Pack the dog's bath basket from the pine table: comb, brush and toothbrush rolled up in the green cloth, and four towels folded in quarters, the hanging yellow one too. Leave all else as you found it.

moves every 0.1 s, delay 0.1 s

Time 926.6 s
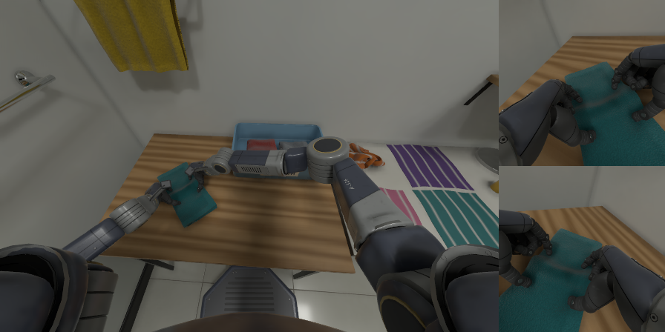C552 R445647343468591475436499577039t515509624i515584625m506543574r490540566l478540559e551576316 L427647328531591527564501423040t515491624i515416625m506456574r490460566l479460559e384590229 E500552

Rt500517498i501486499 Lt500483498i501514499m500500497l501500497
Rt500515497i501487498m500500497r500500497 Lt500486498i501512499m500500497r500500497l501500497
Rt500510498m500500497r500500497l501500498 Lt500490499i500509499m500500497r500500497l501499498
Rt499505500m500500497l501501498 Lt500495499i500505499m500500497l500500498
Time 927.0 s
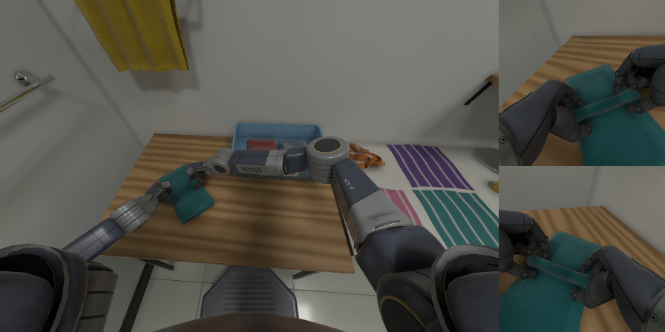C552 R445647343468591475436499577014t516527623i516569624m506543571r490540563l479540556e551576316 L427647328530591527564501423014t516473623i516431624m506456571r491460563l479461556e384590229 E500552

R501500499501501500500t499501501i499499501m500500497r500500497l500501498 Lt500499500i500502500m500500497r500500497l500500498
Rt499499501i499500501m500500497l500500498 Li500500501m500500499r500500499
Rm500501498r500501498l500501498 Lt499504501i499497501m500500502r499500502l500500502
Ri500501500r500501500l500500499 L501500500501499500500t499506502i499497501m500499504r499499504l500500503
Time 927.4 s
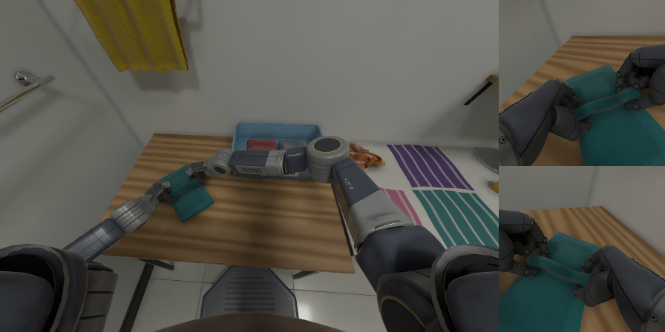C552 R445647343467591476437498578009t516531623i516566625m507543567r490540560l479540554e551576316 L427647328530591527564501423008t516469622i516435624m506456567r491460560l479460554e385590229 E500552

Rt499497501i500502501m500500503r500500502l500500502 Lt499507502i499496501m500499504r500500503l500501503
Rt499498501i499501501m500499508r500500507l500498507 L501500499t499500501i500501500m500500505r500499504l500501504
Rt499503500i500496500m500500506r500500505l500499505 Lt500493499i501507499m500501502r500499501l500500501
Rt500509498i501490497m500501500r499501500l501500500 Lt500488497i501513497m500500497r500499498l500499498
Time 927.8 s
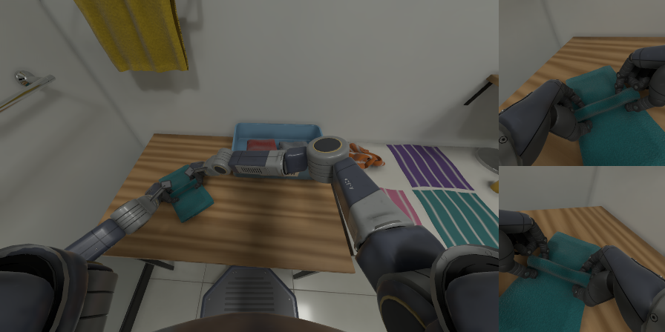C552 R445647343467591476437498578010t516530624i516567625m507543569r491540562l479540556e551576316 L427647328530591528565502424014t516473624i515432625m506456572r490460564l479461558e385591229 E500552

Rt500513497i501487496m500500497r500500497 Lt500487496i501513496m500500497l501499497
Ri501489497m500500497r500500497 L501500499500500501500t500490497i501511497m500500497r500500497
Rm500500497r500500497l500500498 L501500499m500500497r500500497l501499498
Rt500509498i502491498m500500497l500500498 Lt500492498l500500498
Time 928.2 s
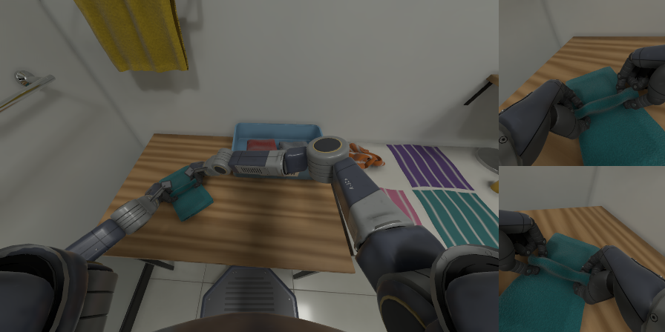C552 R445647343467591476437498578002t517535623i516560624m507544569r490540562l479540556e551576316 L427647328530591528565502424002t516465622i516440624m506456570r490459562l479460556e385591229 E500552

Rt500510497m500500497r500500497l500500498 Lt500491498m500500497r500500497l500500498
Ri501490497m500500497r500501497l500501498 Li501509497m500500497l500500498
Rt500511497m500500497l500501498 Lm500500497r500499497l500499498
R501501499m500501498r500501498l500501498 Lt500491497i501510497
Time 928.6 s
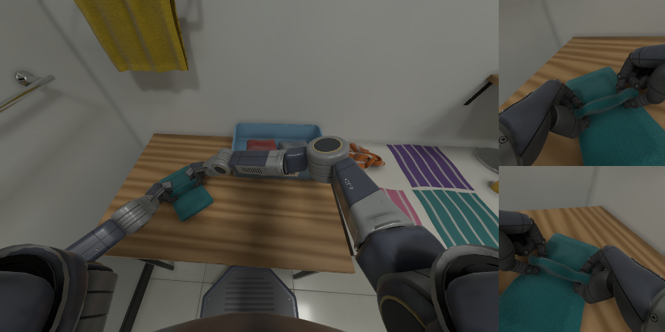C552 R445647343467591476437498578001t517536623i516560624m507544565r490541559l479540553e551576316 L428647328530591528565502424001t516464623i516440624m506456566r490459559l479460553e385591229 E500552

R501501499500500501500 Lm500499498l500499499
Ri502489497m500501499r499501499l500501499 Lt500490497r499499499l500499499
Rt500511496 Li502510497
R501501499r499501499 Lr499499499
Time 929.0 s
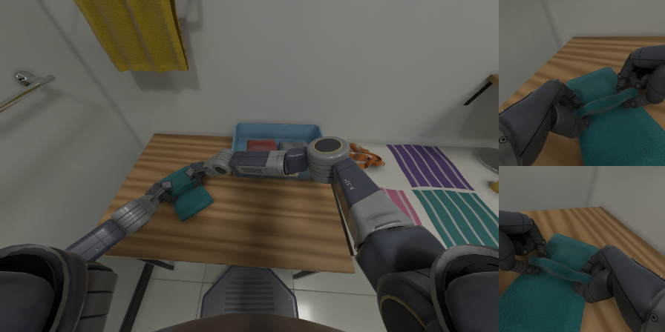C552 R445647343467591476437498578001t517536624i516560624m507545563r490542557l478541551e551576316 L428647328530591528565502424002t516464623i516440624m507455563r490458557l478458551e385591229 E500552

Rt500512496r500501499 Lr500499499
Li501511497
hold
hold
Lt500489497i502511496
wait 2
R501498499 L501497499i502512496
R501494499501500500500 L501494500
